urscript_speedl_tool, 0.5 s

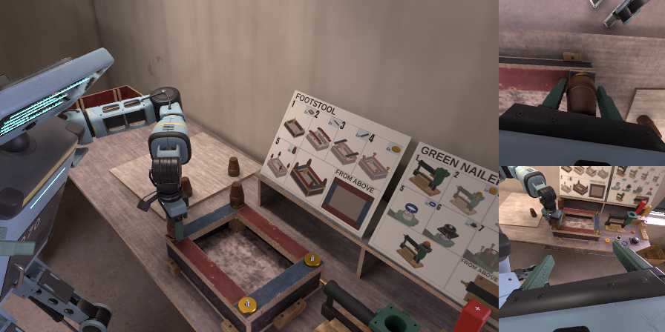R -393 459 489, 63 56 54, 75 -28 -59, 110. L -222 797 892, 0 100 0, -50 0 87, 56. Base. Camera 923, 0 54 84, 100 1 0

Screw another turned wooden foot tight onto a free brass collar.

speedl(in_tool([0.000, 0.000, 0.000, 0.00, 0.00, 0.00]), a=5) # right
rq_move(0) # right
speedl(in_tool([0.000, 0.000, -0.002, 0.00, 0.01, -2.08]), a=5) # left
rq_move(125) # left
set_base([0.000, 0.000, 0.000])
